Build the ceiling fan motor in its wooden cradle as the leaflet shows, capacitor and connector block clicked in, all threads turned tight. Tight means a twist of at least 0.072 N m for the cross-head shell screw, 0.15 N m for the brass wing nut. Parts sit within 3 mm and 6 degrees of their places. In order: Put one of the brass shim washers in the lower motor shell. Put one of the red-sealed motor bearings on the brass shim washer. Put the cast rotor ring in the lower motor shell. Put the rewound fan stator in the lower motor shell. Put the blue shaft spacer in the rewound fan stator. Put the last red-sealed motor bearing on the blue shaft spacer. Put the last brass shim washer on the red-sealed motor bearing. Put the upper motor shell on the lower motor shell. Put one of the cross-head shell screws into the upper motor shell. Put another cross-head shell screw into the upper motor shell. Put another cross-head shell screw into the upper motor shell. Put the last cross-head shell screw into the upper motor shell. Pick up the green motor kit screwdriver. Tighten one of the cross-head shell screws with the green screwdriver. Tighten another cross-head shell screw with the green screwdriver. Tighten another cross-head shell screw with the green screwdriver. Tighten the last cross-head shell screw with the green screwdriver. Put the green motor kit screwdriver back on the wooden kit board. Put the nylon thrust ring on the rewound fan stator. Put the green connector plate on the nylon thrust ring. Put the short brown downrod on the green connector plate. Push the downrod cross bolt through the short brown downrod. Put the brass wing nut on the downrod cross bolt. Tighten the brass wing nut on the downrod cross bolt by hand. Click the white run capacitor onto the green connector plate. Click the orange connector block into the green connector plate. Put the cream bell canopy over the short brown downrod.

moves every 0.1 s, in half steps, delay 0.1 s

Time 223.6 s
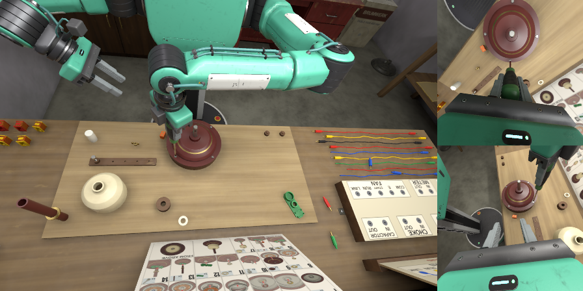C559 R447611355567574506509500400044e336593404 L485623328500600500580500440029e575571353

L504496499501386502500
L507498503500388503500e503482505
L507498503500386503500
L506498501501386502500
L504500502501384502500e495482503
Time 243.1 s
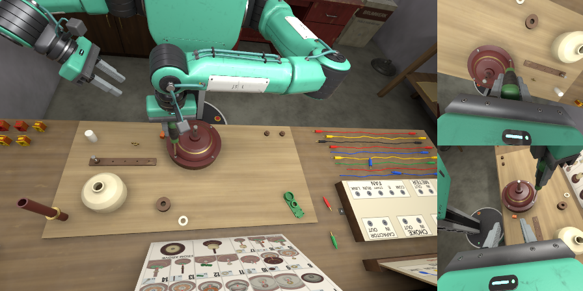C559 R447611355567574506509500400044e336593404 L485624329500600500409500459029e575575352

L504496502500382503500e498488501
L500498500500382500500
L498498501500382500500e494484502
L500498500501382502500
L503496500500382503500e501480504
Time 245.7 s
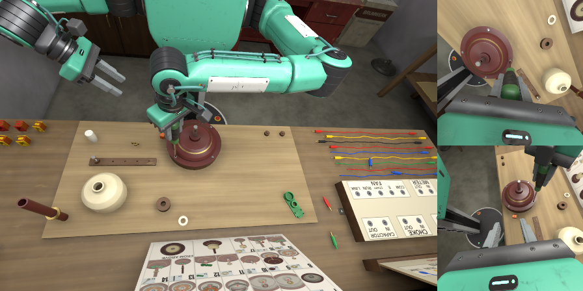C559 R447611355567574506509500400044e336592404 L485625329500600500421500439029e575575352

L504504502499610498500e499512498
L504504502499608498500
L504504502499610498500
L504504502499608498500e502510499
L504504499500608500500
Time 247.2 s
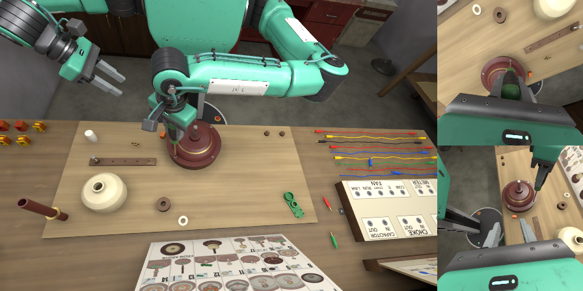C559 R447611355567574506509500400044e336592404 L486624329500600500416500554029e576577352

L502472506498486504500
L501468504500470507500
L497474507501460509500
L497482510502454510500
L496490515504446512500e512498504
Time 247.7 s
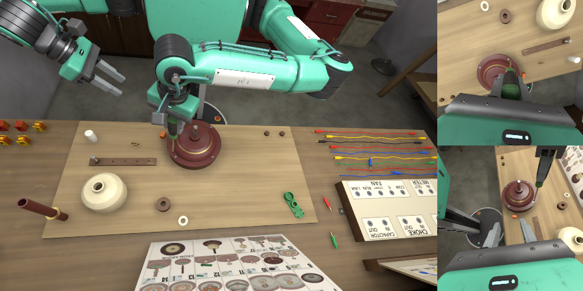C559 R447611355567574506509500400044e336592404 L485618330494600499404494528029e578576352

L494494519505440514500e515500504
L490496527506430515500e518502505
L488500528511418519500e521506505
L491502529515414521500
L491504529518414522500
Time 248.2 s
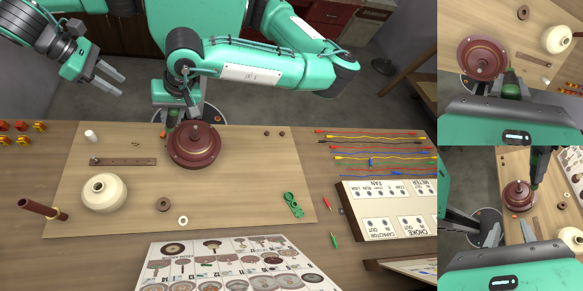C559 R447611355567574506509500400044e336592404 L482618336480598498410480460029e584576354

L489506530519414521500
L487506526524416520500e518514505
L487506526527418520500e522510507
L488506528529418521500
L489506530532416521500
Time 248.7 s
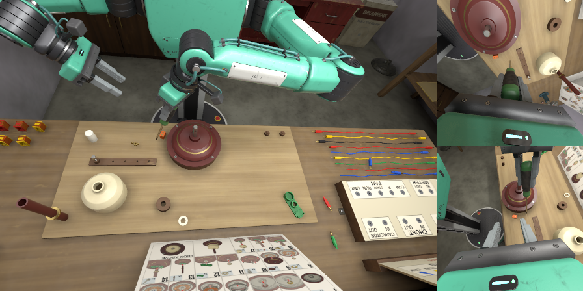C559 R447611355567574506509500400044e336593404 L478620343464593497469484406029e590580356

L490506527535418522500
L491508529536420523500
L492508527539422524500
L490508527543424523500e520524508
Re502498496 L491510526546426524500
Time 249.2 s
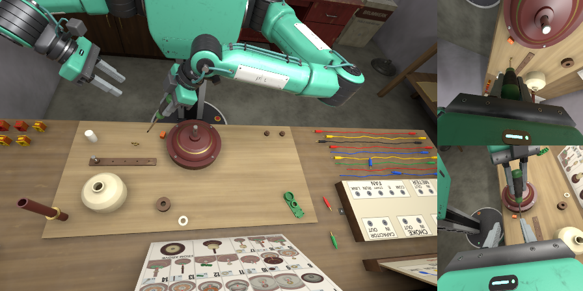C559 R447611355567574506509500400044e336593404 L475623350448585495541520411029e596586358

L490510527548426523500
R507500503 L491510526551428523500
R525524504 L490510524551432523500
R548550505 L493514522552434525500
R558560506 L492512516548444520500
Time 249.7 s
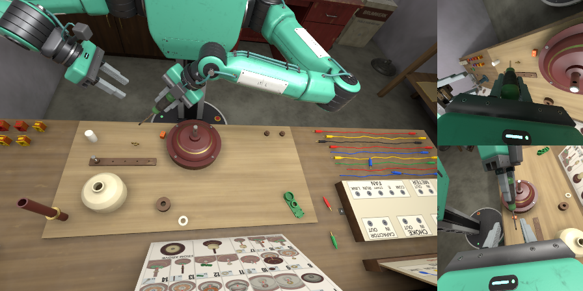C559 R452616356567574506509500400044e338594400 L472626356435575494574561471029e600596360

R552554505 L497512510542456517500
R536538506 L497508510528468512500
R521522505 L500504507517480507500
R511508505 L501500504508492504500
R507502503 L503502500
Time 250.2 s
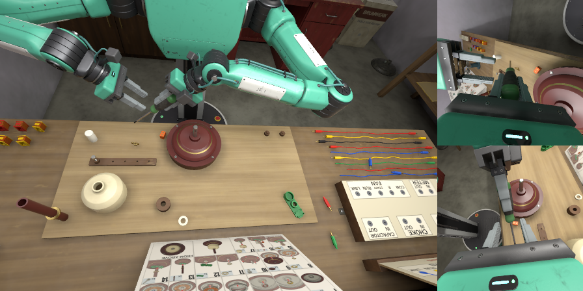C559 R461626357567574506509500400044e341598394 L471629357429570493570571506029e602603362

hold
L501498502500500500500
R500498503
hold
hold
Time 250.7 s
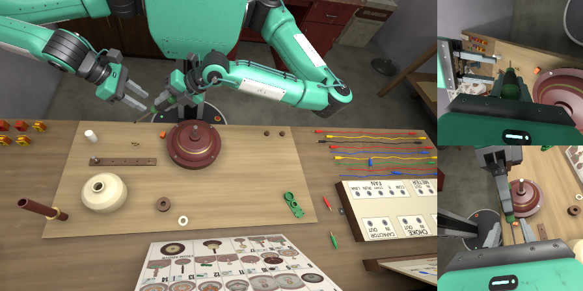C559 R461626356567574506509500400044e341598394 L471629357429570494570571506029e602603362

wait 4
R517514503
R532530504
R535534505
R531528505
R521518505
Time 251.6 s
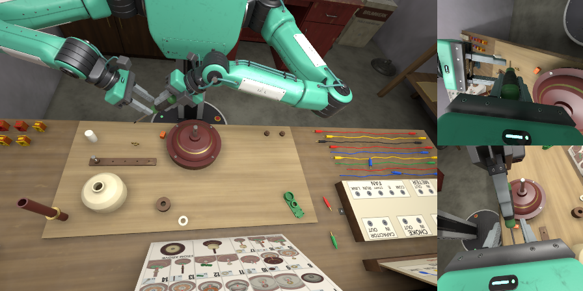C559 R466632357567574506509500400044e344602389 L471629357429570494570571506029e602603362

R512510504
R508504504
R505502504
hold
hold
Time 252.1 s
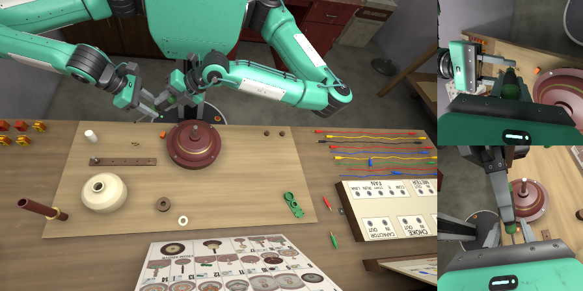C559 R469634357567574506509500400044e345603387 L471629357429570494570571506029e602603362

R501498502500500500460
R501498502500500500460
R501498502500500500466
hold
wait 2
L502498503500500500523
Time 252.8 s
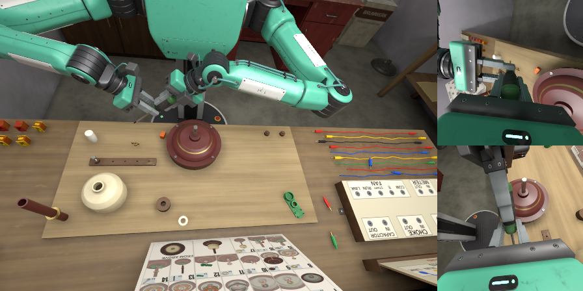C559 R469634357567574506509500400026e345603387 L471629357429570494570571506029e602603362

hold
hold
hold
L515486504
L539460507
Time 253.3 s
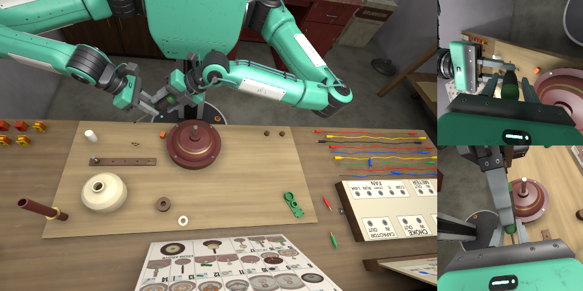C559 R469634357567574506509500400026e345603387 L471629357429571494570571506052e603603362

L556444507
L559446505499500498500
L551470481500500493500
L538502446501500484500
R484514502498500511500 L530528418504498478490e490484493
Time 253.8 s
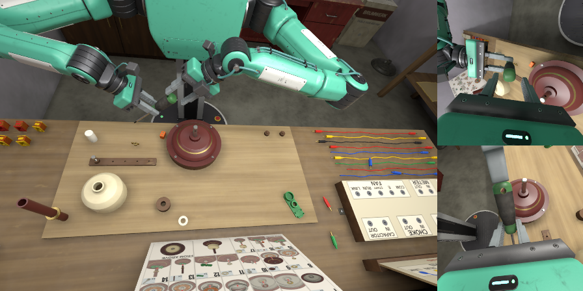C559 R469634358567574506509500400026e345603387 L485618355432573493573568506052e612596367

R453540503498500528500 L520542407503500473500e475486481
R426560506497502544500 L518548404500500473500e460490474
R408572509495502552500 L515550404500500473500e456496472
R403578508496500557500 L514552402502498474500e450496471
R403578508497500558500 L514550405502498474500
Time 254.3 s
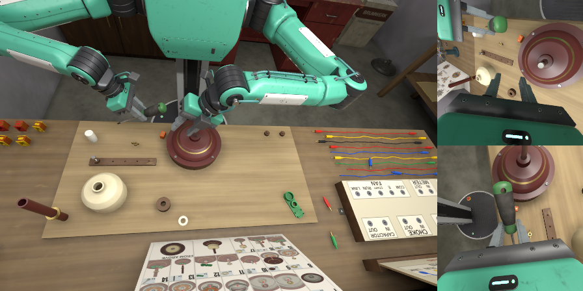C559 R452648358539592503508500400026e343600390 L490631329451587496587549508042e603593361

R414578507495500555500 L515554404500498473500
R436574506496500547500 L514554402500498473500
R462560505499500533500 L512552403500500473500
R485540503499500516500 L514554405500500473500e419496472
R500520503 L513554408500498473500
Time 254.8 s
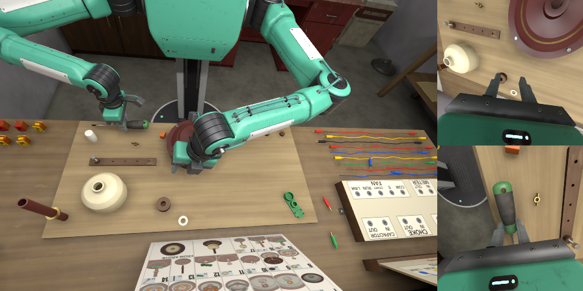C559 R435667359501600501509501400026e346604387 L493645303474596498596526509042e584593353

R502508503 L513552408500498473500
L513550415500500476500
L511550426499500478500
R501498502500500500514 L509542447499500481500
L508528473498500487500
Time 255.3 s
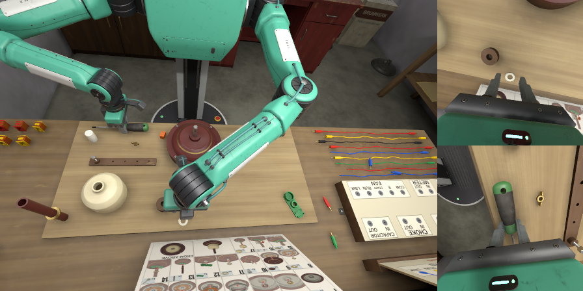C559 R435669359501600500509500400026e346605387 L496660280496600500599504509042e560596349

L505514489
R504498502 L503506498
hold
hold
hold
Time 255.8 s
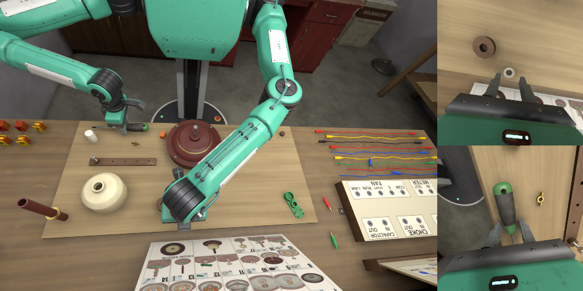C559 R435669359501600500509500400040e346605387 L497663277500600500600500509042e557597349

hold
hold
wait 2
L501514502
L500528503
L500532503
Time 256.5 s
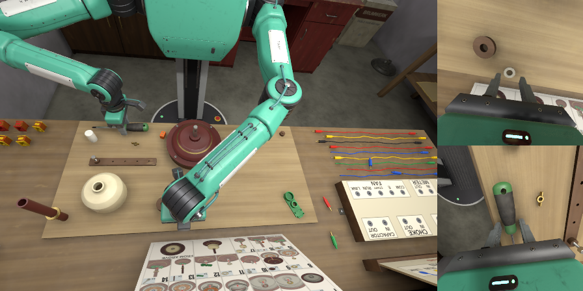C559 R435669359501600500509500400040e346605387 L497665277500600500600500509042e556599349

L501526502
L501516502
L502510503e489502498
L502504503
L501500502500500500500
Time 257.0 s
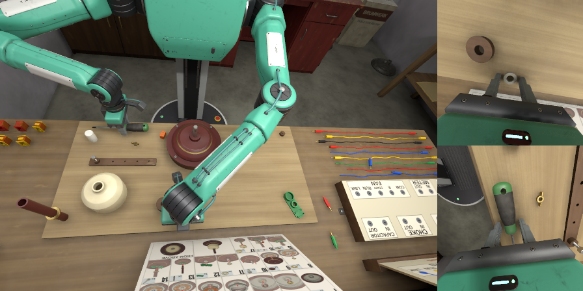C559 R435669359501600500509500400040e346605387 L496671277500600500600500509042e555601349

hold
hold
hold
L502498503500500500482
hold
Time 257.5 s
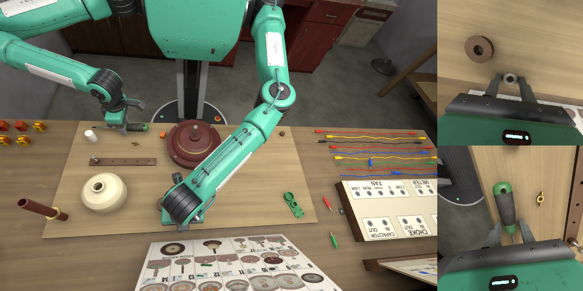C559 R435669359501600500509500400040e346605387 L496671277500600500600500509040e555601349

hold
hold
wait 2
R501466502 L502468516
R500432497498496501500 L503440532
R494420477498480501500e498462494 L507428559
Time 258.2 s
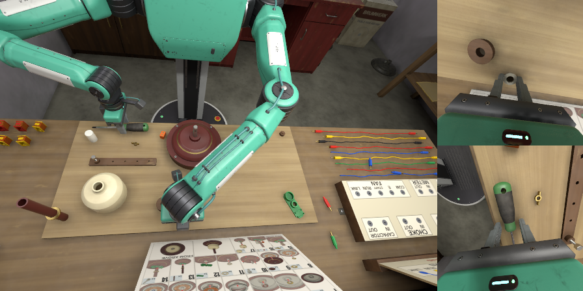C559 R434663358501600500510500400040e345603387 L496665280500600499600500509028e559597349

R487428450501464502496 L507436586
R480438426501454502500e504482488 L508440597e572464508
R475444412500448500500e508480484 L507444600e564466511
R470448406500446500500 L507446603
R471450403498446501500 L507446607
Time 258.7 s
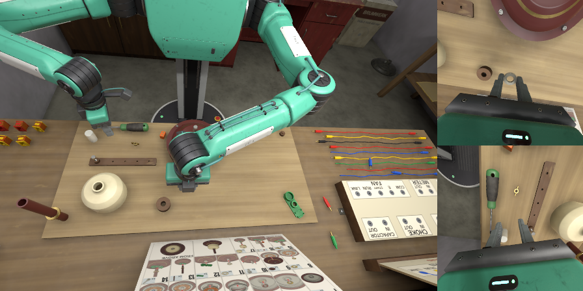C559 R429646338501600500550500413036e347595384 L498649304500600499600500509028e579588352

R472452402498446501500 L507452607e544472513
R472454405498446501500 L506452606
R471454403498446501500 L507452607
R471456403498446501500e533480460 L508454605e519490509
R471456400498446501500 L508464597e522476511
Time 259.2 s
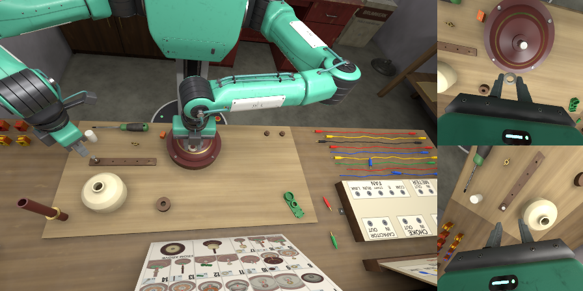C559 R421634311501600500585500448036e353591375 L500637332500600499600500509028e590581356

R471456400498446501500 L506472584
R471458400498446501500 L504486558
R472462402497446502500 L503502532
R475468410497452502500 L502504513
R479478425498460501500 L502502506
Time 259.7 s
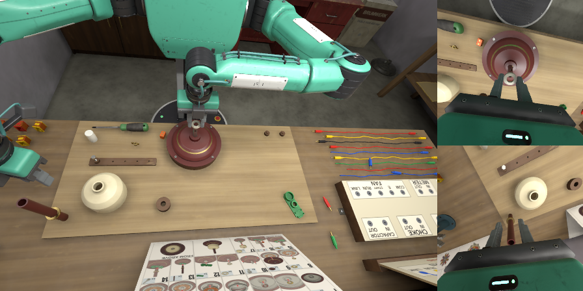C559 R413624284501600500600499494036e364586363 L500634345500600499600500509028e593578357

R485490452498472501500
R493500476497484502500 L501498504
R498502490497492502500
hold
R503500500
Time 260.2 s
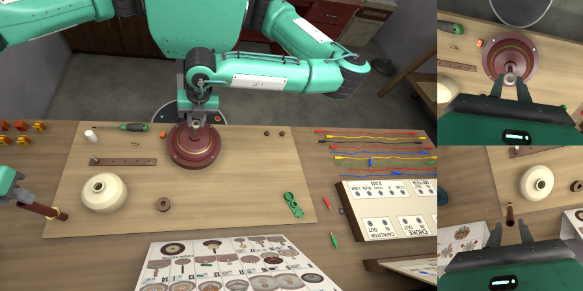C559 R411623277500600499600500509036e369585360 L500634346500600500600500509028e593578357

hold
hold
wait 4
L501502502
L501506502
L501508502
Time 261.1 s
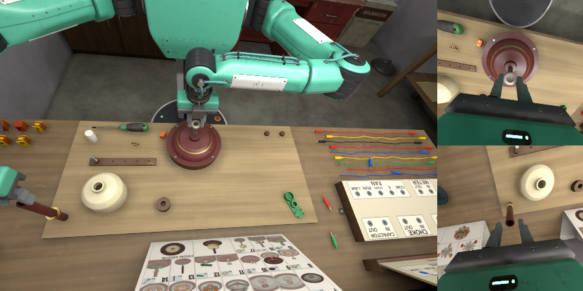C559 R411623277500600499600500509036e369585360 L500635345500600500600500509028e592578357

L501510502
L501510502
L501508502
L502508503
L502508503
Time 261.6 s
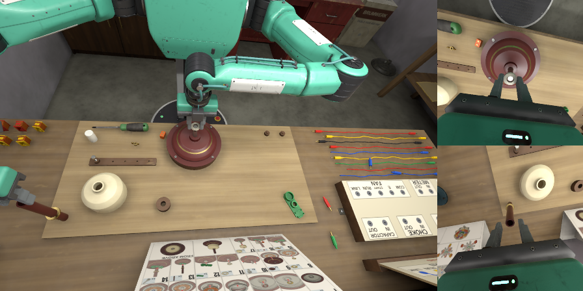C559 R411623277500600499600500509036e369585360 L500638345500600500600500509028e592580357

hold
L501500502
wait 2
L501522502
L501542502
L504546502
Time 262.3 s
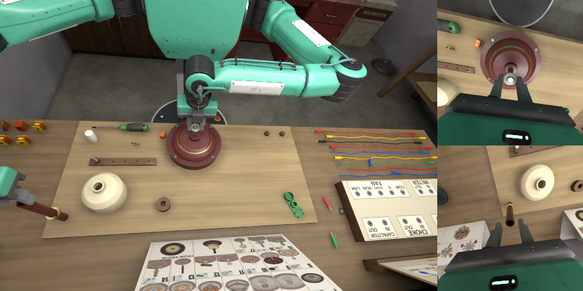C559 R411623277500600499600500509036e369585360 L500642345500600500600500509028e592583356

L504538502
L501526502
L501514502
L501508502
L501502502500500500510
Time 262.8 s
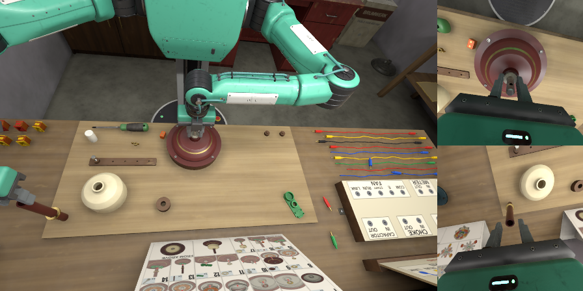C559 R411623277500600499600500509036e369585360 L500650345500600500600500509028e592587356

L501498502500500500509
hold
L502498503
hold
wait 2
L501462502
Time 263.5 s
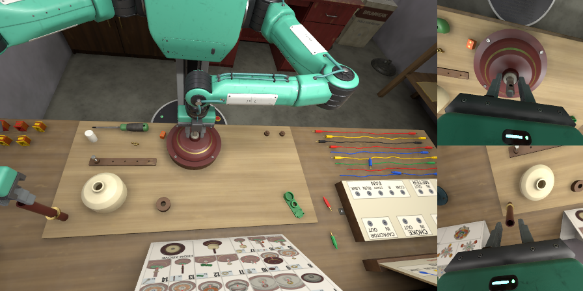C559 R411623277500600499600500509036e369585360 L500650345500600500600500509037e592587356

L503426500500502500500e502456503
L512410499500514500500
L526416492500532500511
L555442474500552500500
L584472456500568500500
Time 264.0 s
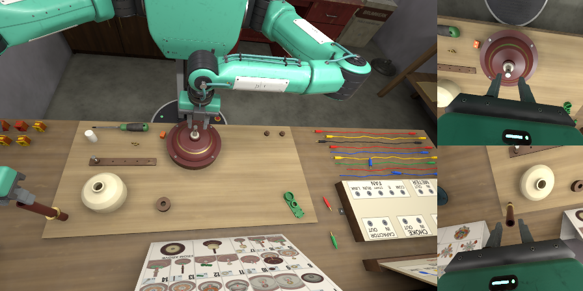C559 R411623277500600499600500509036e369585360 L504631343500600499600500492037e598577359

L599496450500576500500
L599512450500576500500e565518537
L596520449499578498500
L596526449499578498500
L596532452499576498500
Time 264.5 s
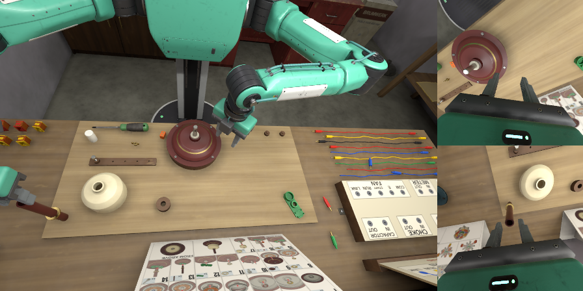C559 R411623277500600499600500509036e369585360 L530633329499600500571500429048e616583370

L595532450499576498500
L595534450499578498500e536520531
L593536451499578498500e532514529
L591538453499578498500e526518523
R500498503 L591540453496578498500e520516518
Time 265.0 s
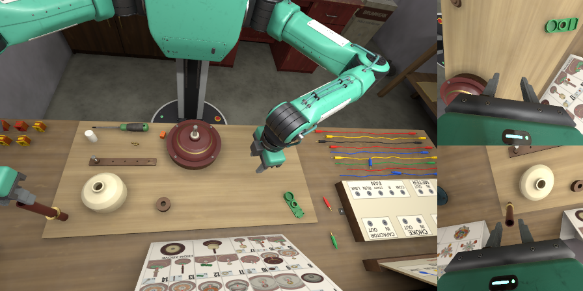C559 R411623277500600499600500509036e369585360 L555643316500600501508501400048e625588378

L593544451497578500500
L593540451499578498500
L589542452499578498500
L589544452499578498500
L577540460499568498500
